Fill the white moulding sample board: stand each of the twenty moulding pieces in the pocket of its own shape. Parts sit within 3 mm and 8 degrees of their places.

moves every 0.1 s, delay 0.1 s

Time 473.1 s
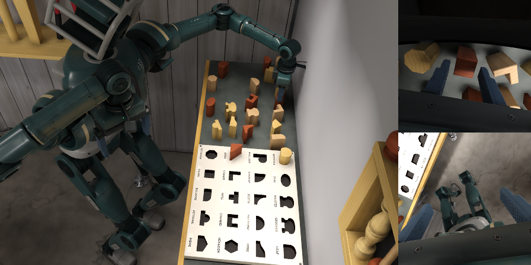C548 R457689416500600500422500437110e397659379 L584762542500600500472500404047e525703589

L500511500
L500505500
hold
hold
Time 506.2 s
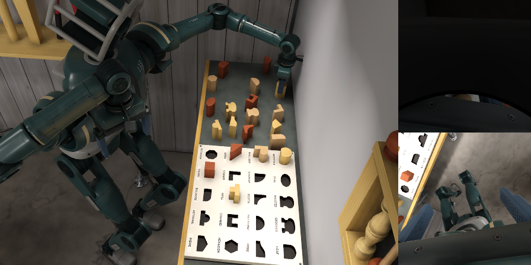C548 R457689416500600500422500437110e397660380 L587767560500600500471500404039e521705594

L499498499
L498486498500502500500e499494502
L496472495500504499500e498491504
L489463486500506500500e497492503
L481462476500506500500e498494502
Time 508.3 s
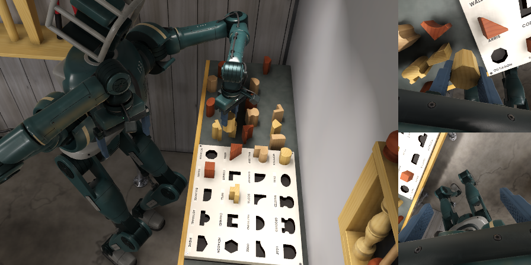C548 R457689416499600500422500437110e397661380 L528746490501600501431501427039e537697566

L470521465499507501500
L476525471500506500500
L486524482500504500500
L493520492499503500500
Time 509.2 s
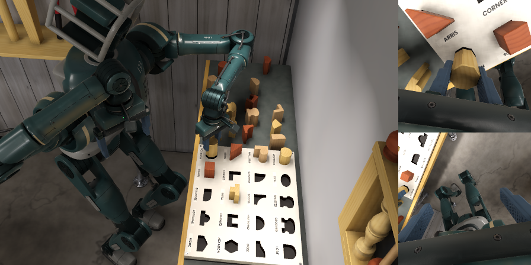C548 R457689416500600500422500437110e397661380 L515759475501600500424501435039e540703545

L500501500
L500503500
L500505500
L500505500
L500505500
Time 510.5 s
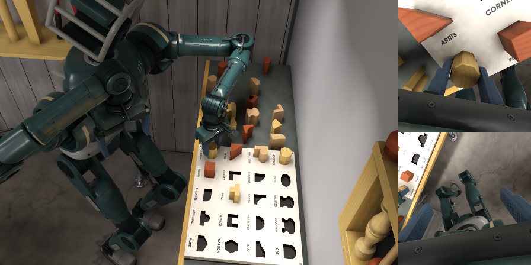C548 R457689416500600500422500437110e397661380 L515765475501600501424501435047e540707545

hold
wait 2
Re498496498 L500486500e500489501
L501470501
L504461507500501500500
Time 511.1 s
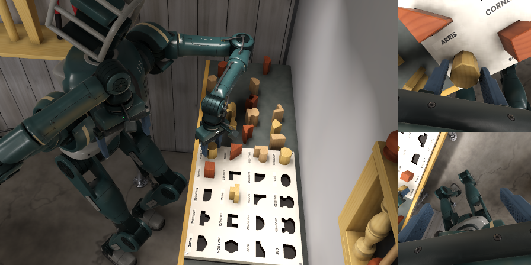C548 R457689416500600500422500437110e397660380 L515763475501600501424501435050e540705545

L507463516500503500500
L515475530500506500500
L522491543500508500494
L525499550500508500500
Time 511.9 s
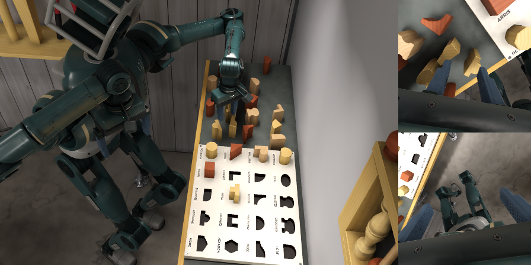C548 R457689416500600500422500437110e397659379 L530748504501600500414501450044e532700578

L526500551500508500500
L526500551501509500500
L525500550501509500500
L525500550500509499500
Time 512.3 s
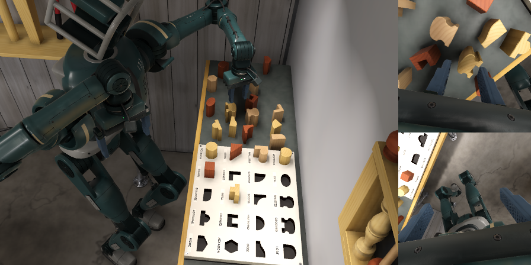C548 R457689416500600500422500437110e397659379 L541748526500600500408500461044e518700597

L526500551500509499500
L526500552501509500500
L526500551501508500500
L525500550500508500500
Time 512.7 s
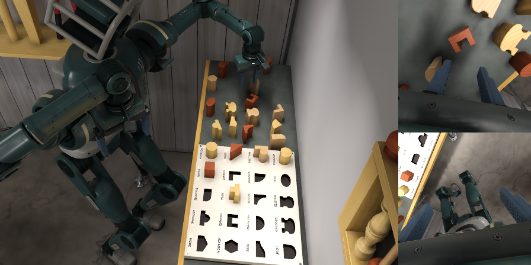C548 R457689416500600500422500437110e397659379 L552748548500600500404500473044e506701607

L525501550500509500500
L525501551501509499500e491502506
L525502551501509499500e495503504
L525503550500509500500e499502501
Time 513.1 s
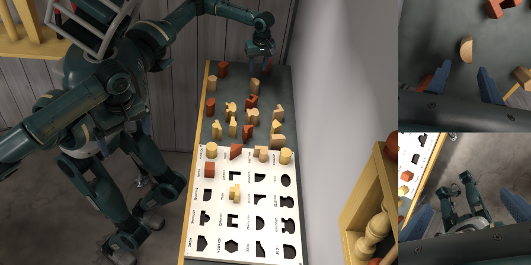C548 R457689416500600500422500437110e397659379 L563749570500600499401500485044e500701611

L526505550500509500500
L524508548501508500500
L521510542501507499500
L516512529500506499500
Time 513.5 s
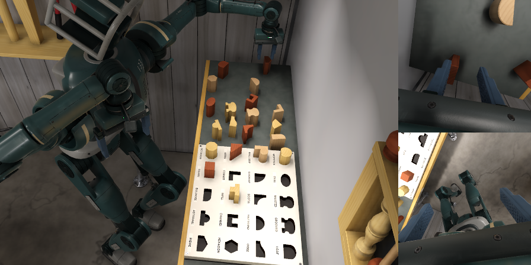C548 R457689416500600500422500437110e397659379 L573751591500600499400500498044e501701610

L509513517500504500500
L505509506
L502504501501501499500
hold
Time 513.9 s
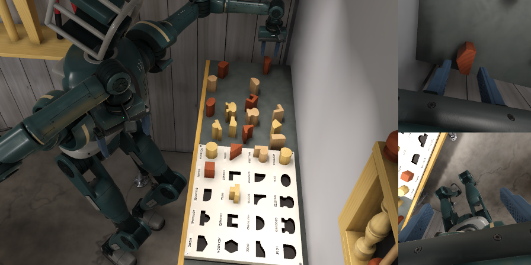C548 R457689416500600500422500437110e397659379 L578756600500600499400500504044e504701609

hold
L500508500
L500516500
L499522500
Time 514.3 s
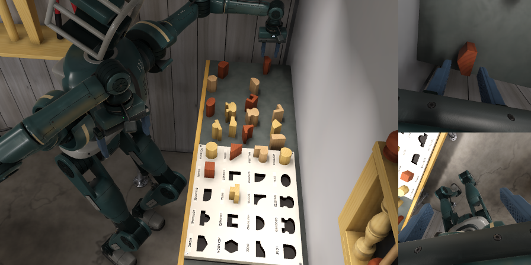C548 R457689416500600500422500437110e397659379 L578757600501600499400501504044e503701609

L499523500
L500518500
L500511500
L500505500
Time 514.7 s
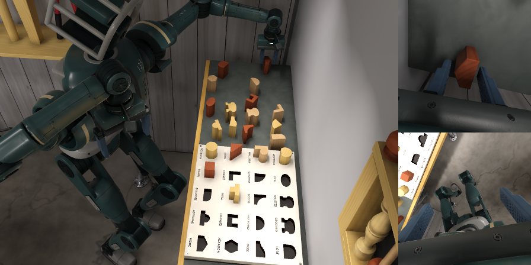C548 R457689416500600500422500437110e397659379 L578766600501600499400501504044e504702609

hold
hold
L500500499500500500472
hold
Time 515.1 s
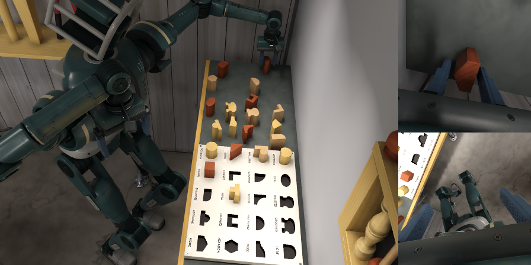C548 R457689416500600500422500437110e397659379 L578767600501600499400501504044e504702609

L500500500
hold
hold
hold
L500498500
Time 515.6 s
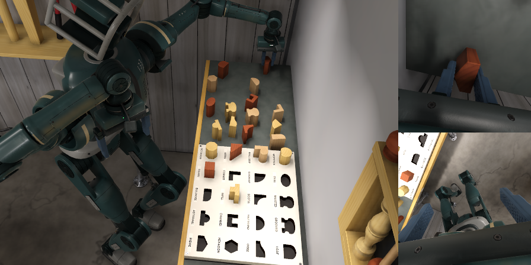C548 R457689416500600500422500437110e397659379 L578767600501600499400501504029e504702609

L499486498
L498473494
L493464483
L487462472500501501500
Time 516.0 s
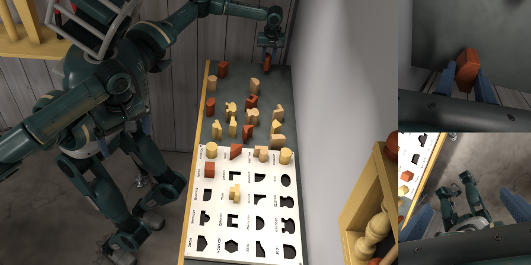C548 R457689416500600500422500437110e397659379 L577759598501600499400501504029e503701609

L482467463
L480475456
L478482452
L477488451
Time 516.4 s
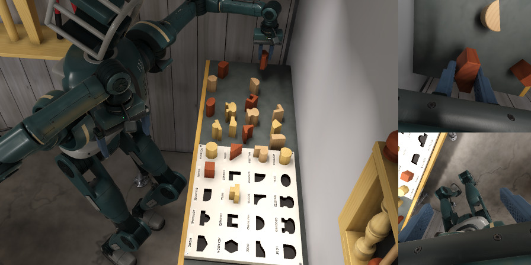C548 R457689416499600500422500437110e397659379 L569746581501600500400501505029e501700610

L477493450499501500500
L477496449
L476498449
L477499450
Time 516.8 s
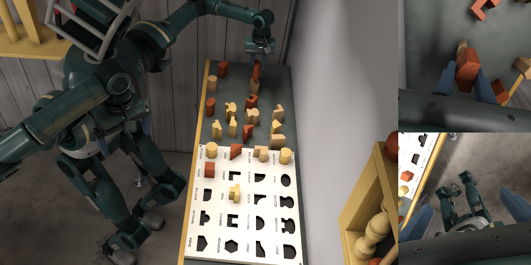C548 R457689416499600500422500437110e397659379 L559743560501600500400501506029e502700609

L477500450
Re500499500 L477501450500501501500e522497484
L476500449
L476499448
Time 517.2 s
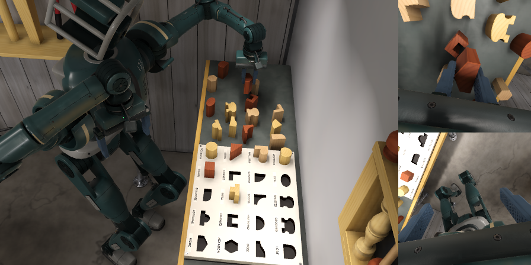C548 R457689416499600500422500437110e397659379 L549743539501600500400501507029e510701604

L476501449
L477500450
L477500450499501500500
L477500450
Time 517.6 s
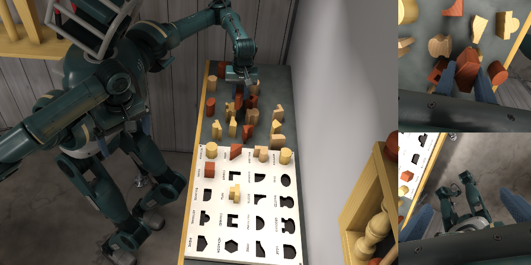C548 R457689416499600500422500437110e397659379 L539743517501600500400501507029e523699592

L477500450
L477500450e524494452
L477500450
L477499450500501500500
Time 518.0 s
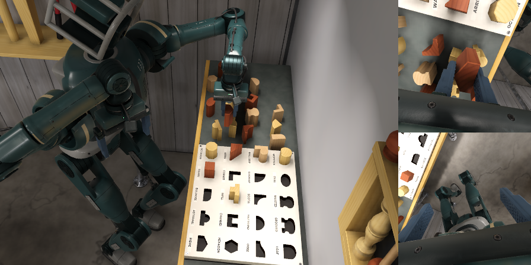C548 R457689416499600500422500437110e397659379 L529743495501600500400501508029e534697572

L477500451
L477500451
L479500455e503494450
L481500461499501501500
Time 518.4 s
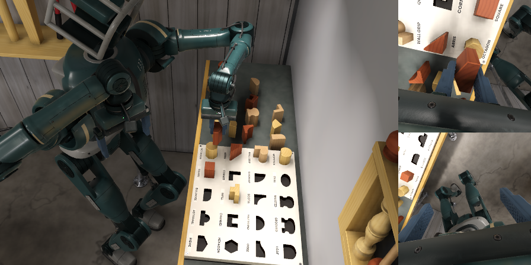C548 R457689416499600500422500437110e397659379 L519743474501600501400501509029e540696548

L486499471
L492500482
L497500492
L499500498
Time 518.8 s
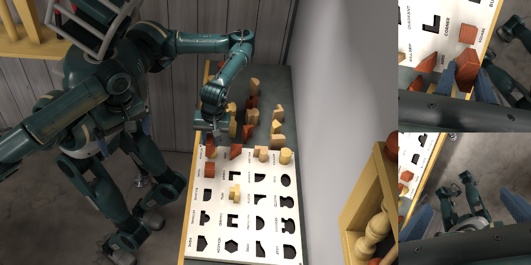C548 R457689416500600500422500437110e397659380 L513743463500600500400500510029e540695534

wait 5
L500500501
hold
hold
hold
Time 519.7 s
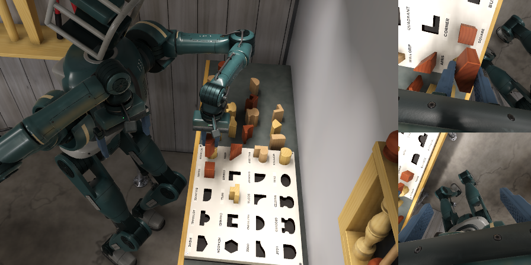C548 R457689416500600500422500437110e397659379 L513743463500600500400500510029e540695533

B500499500
B502496500
B504491500
B506486500
B508482501
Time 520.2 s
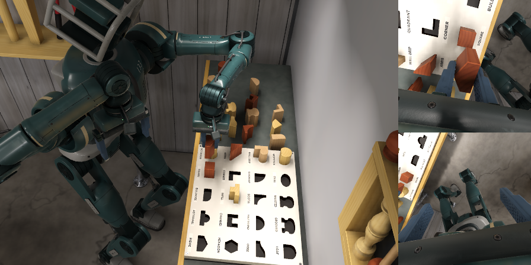C548 R457689413499600500422500437110e397659378 L513743461500600500400500510029e539695531

B510479501
B512475500
B514472500
B515469501
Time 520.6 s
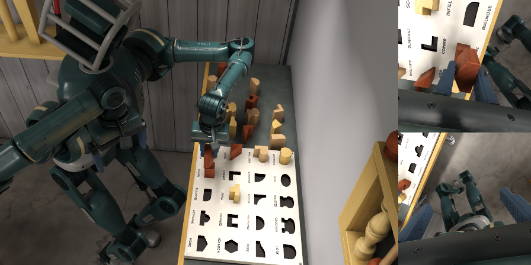C548 R456689402499600500422500437110e396659368 L512743450500600500400500509029e538695522

B516466501
B517464501
B518463500
B518463500
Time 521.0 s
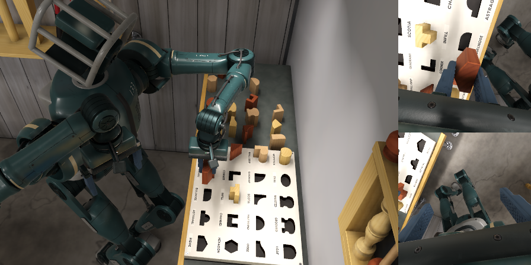C548 R454689386500600500422500437110e395659352 L510743434500600500400500509029e537695506

B518462501
B518463501
B518463501
B517465500
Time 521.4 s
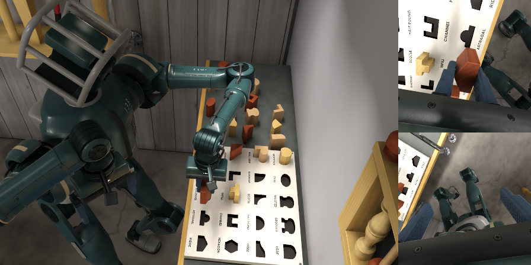C548 R453689368500600500423500437110e393659334 L509743416500600500400500509029e535695488

B516467501
B515469501
B513472501
B511475500
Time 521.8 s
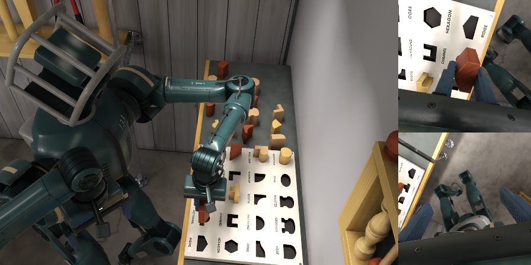C548 R452689352500600500423500437110e392659317 L508743400500600500400500509029e534695472

B510479500
B508484500
B506488500
B504492500
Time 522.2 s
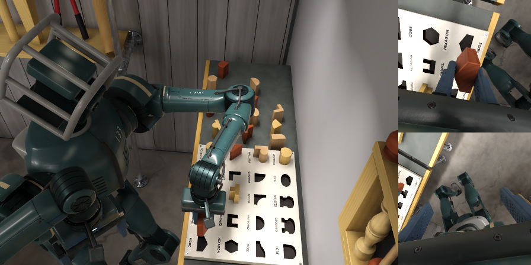C548 R451689343499600500423500437110e392659307 L507743391500600500400500509029e533695462

hold
hold
hold
hold
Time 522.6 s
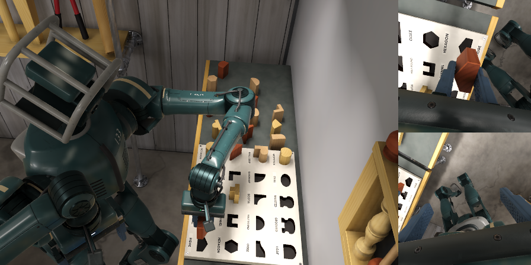C548 R451689342500600500423500437110e391659305 L507743390500600500400500509029e533695460

hold
hold
hold
L500507499
L500516499
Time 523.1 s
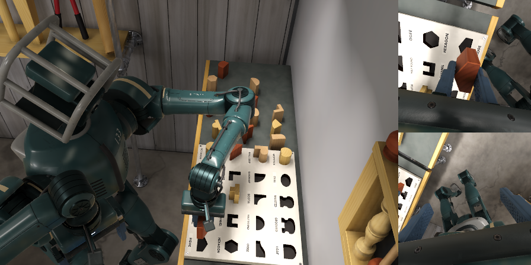C548 R451689341500600500423500437110e391659305 L507743390500600500400500509029e533695460

L500527499
L500532500
L500528500
L500519500
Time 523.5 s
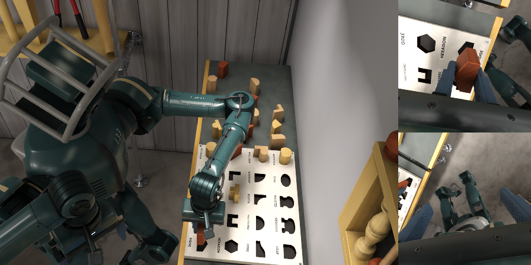C548 R451689341500600500423500437110e391659305 L507753389500600500400500509029e533700460

L499510500
hold
hold
hold
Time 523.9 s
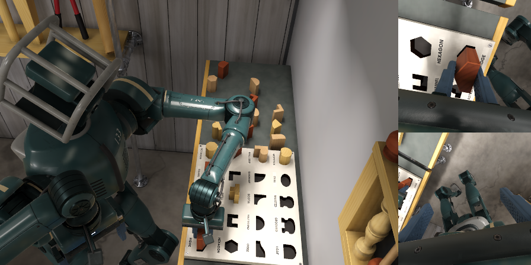C548 R451689341500600500423500437110e391659305 L507759389500600500400500509029e533703460

L500501500
L500503500
L500505500
L500505500
L500506500
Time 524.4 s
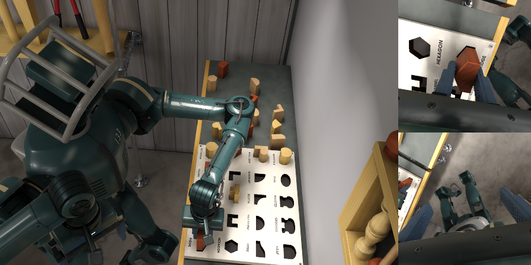C548 R451689341500600500423500437110e391659305 L507760389500600500400500509029e533704460

L501506500
L500506500
L500506500
L500506500
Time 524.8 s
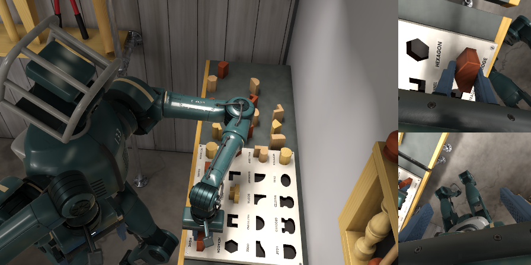C548 R451689341500600500423500437110e391659305 L507763389500600500400500509029e533705460

L500506500
L500506500500500500511
L500504500
hold
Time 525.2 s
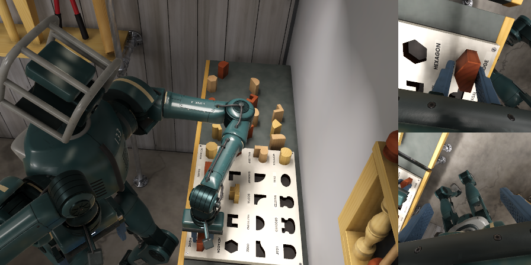C548 R451689341500600500423500437110e391659305 L507765389500600500400500509038e533707459

hold
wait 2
L500488501
L501476504e501485504
L504468516500502500500e502481517
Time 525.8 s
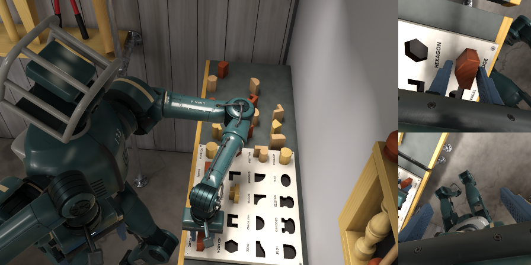C548 R451689341499600500423500437110e391659305 L507762389500600500400500509040e533706460

L507468531500503500500e501482532
L509479544500503500500
L510493552500503500506
L511499556500503500500
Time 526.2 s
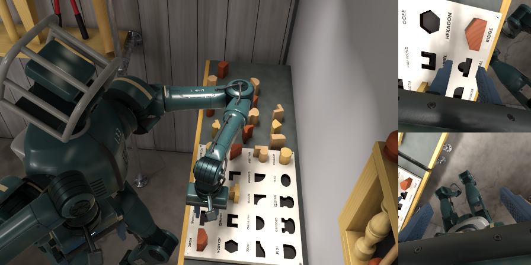C548 R451689341500600500423500437110e391659305 L510751404500600499401500513040e533699473

L511501556501503500500
L510501556501503500500
L509500556500503500500
L508500556500503500500
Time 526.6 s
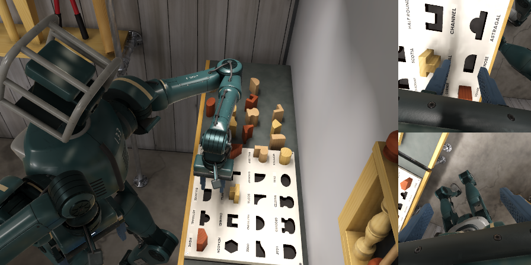C548 R451689341500600500423500437110e391659305 L515752428500600499401501517046e527700499

L507501557501503500500
L506500556501503500500
L505500556501503500500
L503500557501503500500
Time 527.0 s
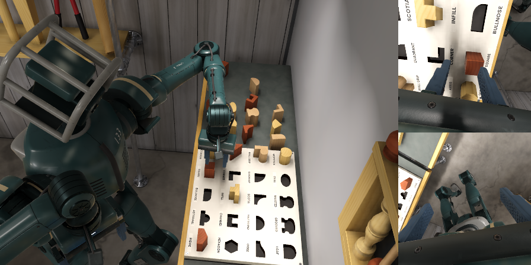C548 R451689341500600500423500437110e391659305 L518752453500600499402501522046e510701525

L502500558501503500500e440502536
L501500557500503500500e439505530
L500500557500503500500e439504523
L499500557501503500500e440503515
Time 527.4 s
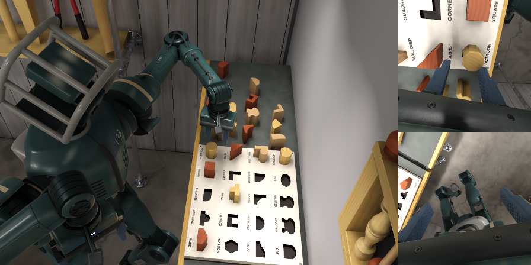C548 R451689341499600500423500437110e392660305 L519752477500600499403500526046e484702541

L498500558501503500500e444503510
L497501557501503500500e448503506
L496502557501503500500e456501501
L495502557501503500500e459502499
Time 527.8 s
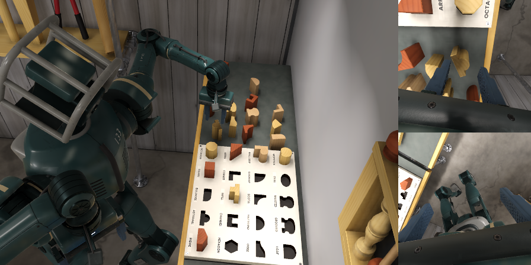C548 R451689341500600500423500437110e391659305 L518752502500600499405500530046e459703546

L494502556500503500500e465501497
L494504553500503500500e474501496
L495506547501503500500e479500497
L497508533e487500498
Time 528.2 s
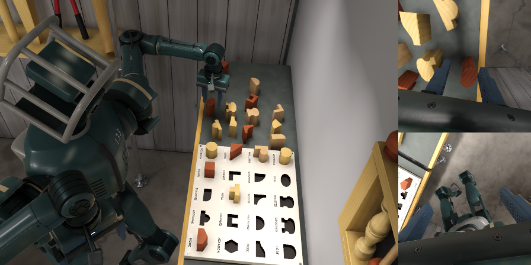C548 R451689341500600500423500437110e391659305 L515754525500600498406500534046e444704545

L498508519501502500500e493501499
L499505509e499503499
L500501503e498500500
Le500497500
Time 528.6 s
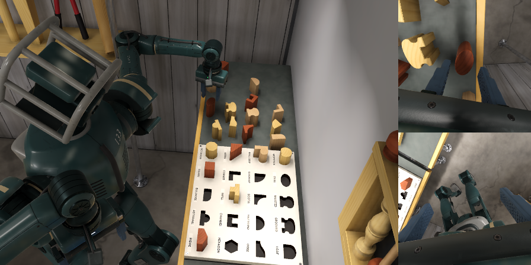C548 R451689341500600500423500437110e392660305 L515756533500600499407500536046e440705545

hold
hold
hold
L500508500
L501516500
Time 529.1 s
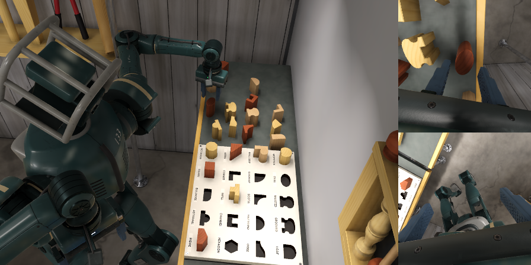C548 R451689341500600500423500437110e391660305 L514756533500600499407500536046e440704545

L501522500
L500523500e499505500
L500518500e498505500
L500511500e499503500
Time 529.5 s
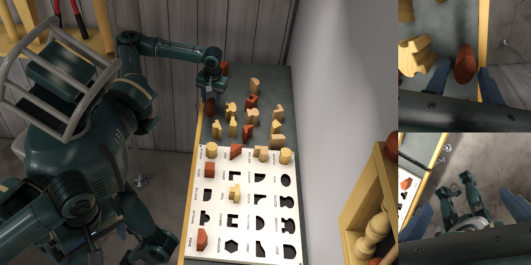C548 R451689341500600500423500437110e391660305 L515765533500600499407500536046e441705545

L500505500e499501500
Le500501500
hold
L500500500500500500472
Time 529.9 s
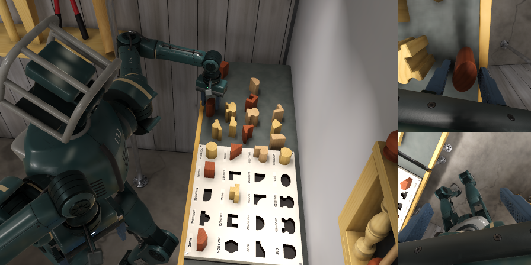C548 R451689341500600500423500437110e391659305 L515768533500600499407500536046e441706545

hold
hold
hold
hold
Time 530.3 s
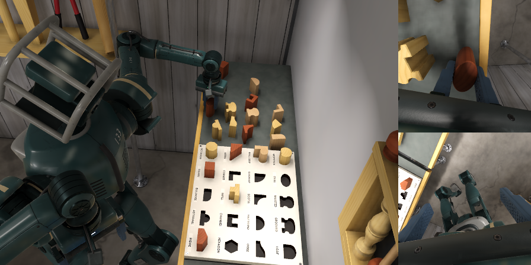C548 R451689341500600500423500437110e391659305 L515768533500600499407500536031e441706545

hold
L500497500
L501485499500499500500
L503472497500498500500
L508460489500498500500e511497502
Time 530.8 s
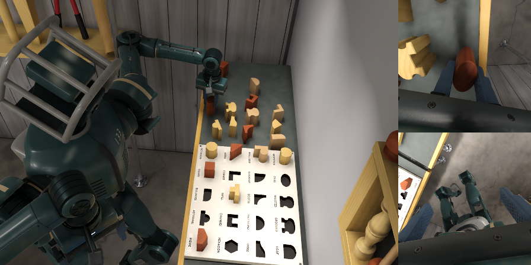C548 R451689342500600500423500437110e391659305 L515763533500600499406500535031e441705545

L514456481500497500500
L521462471500496500500
L527472463500496500500
L532484457500496500500
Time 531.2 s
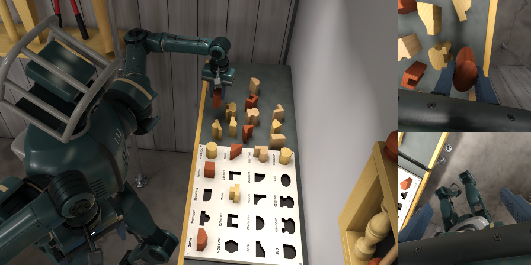C548 R451689341500600500423500437110e391659305 L522746523500600500405500531031e449703546

L533494455499496500500e553498498
L533499455499497500500e553500493
L533500455500497500500e553499489
L534500455500496500500
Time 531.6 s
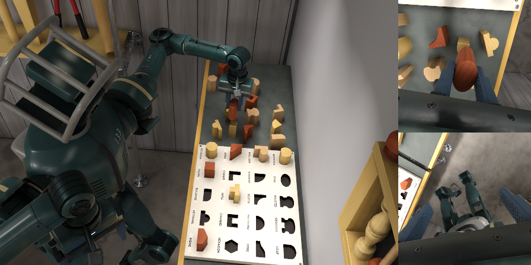C548 R451689341500600500423500437110e391659305 L536743504500600500403500526031e471701545

L534500455500496500500
L534500454499496499500
L533500455499497499500
L533500455500497499500
